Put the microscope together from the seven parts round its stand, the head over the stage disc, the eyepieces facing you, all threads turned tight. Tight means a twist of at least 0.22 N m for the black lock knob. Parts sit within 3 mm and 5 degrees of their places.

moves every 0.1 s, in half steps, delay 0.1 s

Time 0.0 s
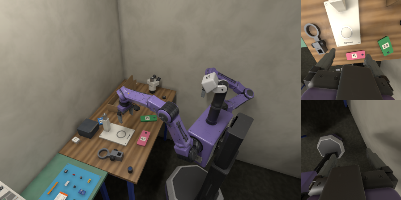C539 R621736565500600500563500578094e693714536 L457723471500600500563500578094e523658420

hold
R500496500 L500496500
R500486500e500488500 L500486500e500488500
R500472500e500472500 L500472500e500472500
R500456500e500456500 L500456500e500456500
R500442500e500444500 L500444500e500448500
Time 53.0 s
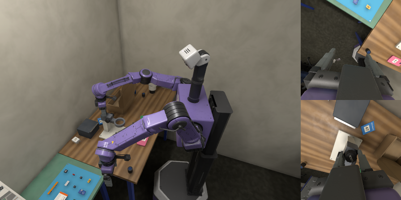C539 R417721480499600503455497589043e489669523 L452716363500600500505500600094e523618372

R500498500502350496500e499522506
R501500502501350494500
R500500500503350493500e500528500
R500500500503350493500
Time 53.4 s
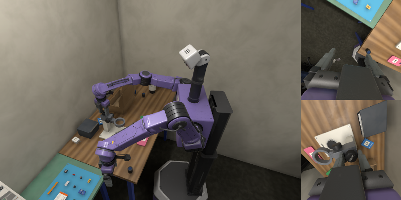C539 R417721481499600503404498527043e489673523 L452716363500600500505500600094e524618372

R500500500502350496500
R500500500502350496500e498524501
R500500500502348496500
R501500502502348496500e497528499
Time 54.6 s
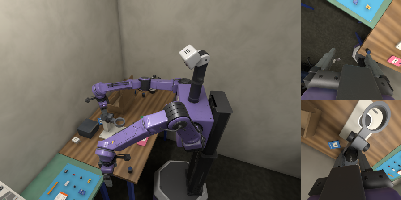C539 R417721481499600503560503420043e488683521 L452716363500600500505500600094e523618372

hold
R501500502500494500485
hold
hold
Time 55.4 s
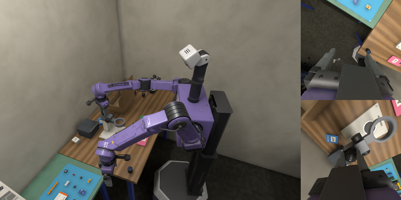C539 R417721481499600504568504427035e488683521 L452716363500600500505500600094e523618372

R500500500498622504500e501488504
R500500500499638506500
R500500500499644506500e499484503
R500500500499646506500
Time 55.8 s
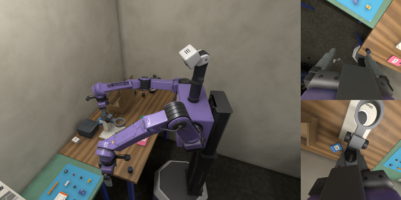C539 R417721481499600503505503400034e488680522 L452716363500600500505500600094e523618372

R500500500499646506500
R500500500499646506500e504480507
R501500502499646506500
R501500502499646506500e499484503
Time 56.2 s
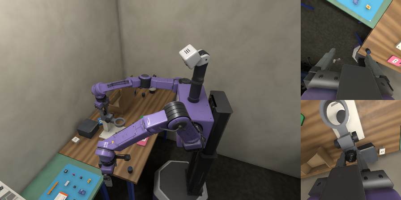C539 R417721480499600504431502427034e488677522 L452716363500600500505500600094e524618372

R501500502497646507500
R501500502497646507500
R501500502497646507500e499480503
R501500502497646507500
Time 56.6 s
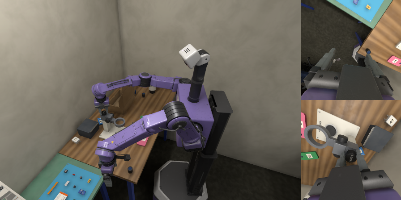C539 R417721480499600503400499499034e488673523 L452716363500600500505500600094e523617372

R501498502497646507500
R501498502498646508500e502478503
R501498502500646507500
R501498502500646507500e502480499
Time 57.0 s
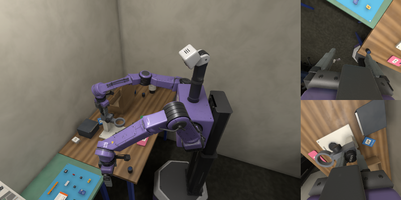C539 R417721480500600503430498572034e489670523 L452716363500600500505500600094e524618372

R501498502500646507500
R501498502502644506500
R501498502502644506500e504478495
R501498502501646504500
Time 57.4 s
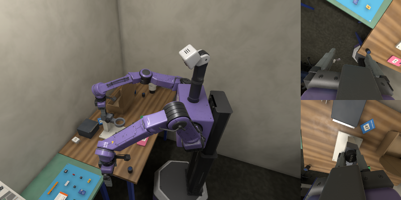C539 R417721480499600502503498600034e490667522 L452716363500600500505500600094e523618372

R501498502502646506500
R501498502501646504500e506478491
R501498502499646506500
R501498502499646506500
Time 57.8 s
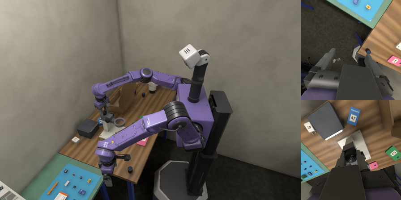C539 R417721481500600503574498567034e490663521 L452716363500600500505500600094e523618372

R501498502500646507500e507476493
R501498502500638507500
R500498500499602506500
hold
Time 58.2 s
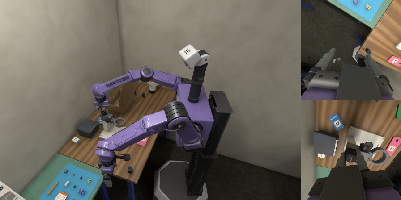C539 R417721481500600504600500498034e491660519 L452716363500600500505500600094e523618372

hold
hold
hold
hold
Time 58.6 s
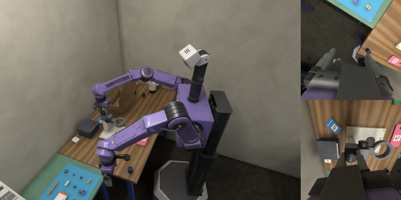C539 R417721481500600503599501488034e491660518 L452716363500600500505500600094e523618372

R500498500499478503510
R500498500500452500509
R500498500500414500500e497512514
R500500500501382497500
R500500500502362496500e494524516
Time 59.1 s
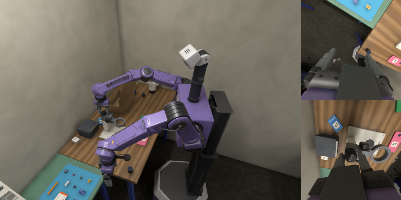C539 R417721481499600503599500517043e491661520 L452716363500600500505500600094e523618372

R500500500502354496500
R501500502502350496500
R501500502501350494500e494526509
R501500502503350493500
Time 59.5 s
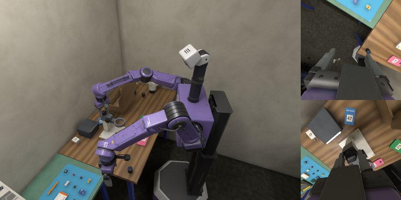C539 R417721481498600503556498583043e490664522 L452716363500600500505500600094e523617372

R500500500503350493500e495530503
R500500500504348495500
R500500500502348496500
R500500500502348496500e497524507
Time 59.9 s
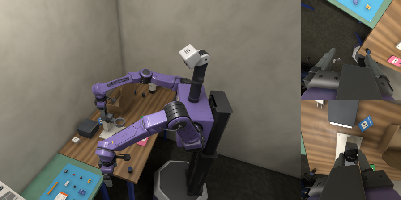C539 R417721481499600504476496597043e489668523 L452716363500600500505500600094e523618372

R500500500501350494500
R500500500503350493500e497530499
R500500500503350493500
R500500500502348496500
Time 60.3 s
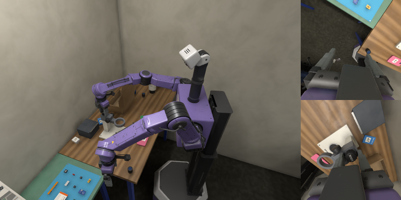C539 R417721481499600503412498547043e489672523 L452716363500600500505500600094e523618372

R500500500502348496500e496524501
R500498500502348496500
R500500500501350494500
R500500500501350494500e497522495
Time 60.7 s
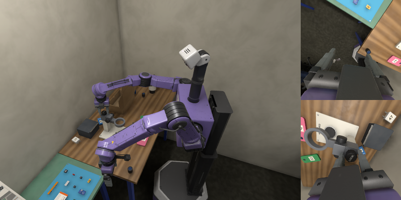C539 R417721481499600503406500466043e488676523 L452716363500600500505500600094e523618372

R500500500504350495500
R500500500502348496500e499526498
R500500500502348496500
R501500502501348494500e498524497
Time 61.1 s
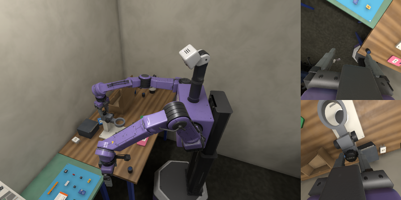C539 R417721481499600503462503408043e488679522 L452716363500600500505500600094e523618372

R500500500501350494500
R500500500502350496500e500524493
R500500500502358496500
R500500500502396496500
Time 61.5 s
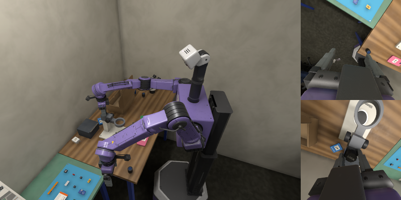C539 R417721481499600503533503406043e488682522 L452716363500600500505500600094e523618372

R501500502502440499500
hold
R500500500500492500485
R500500500
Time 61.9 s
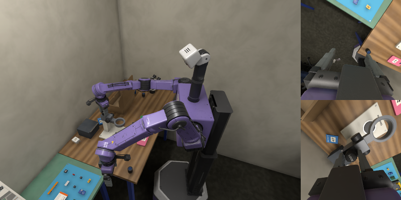C539 R417721481499600503572503430043e488683521 L452716363500600500505500600094e523617372

hold
hold
R500500500500508500493
R500500500498546501504e498496501
R500500500499588503500
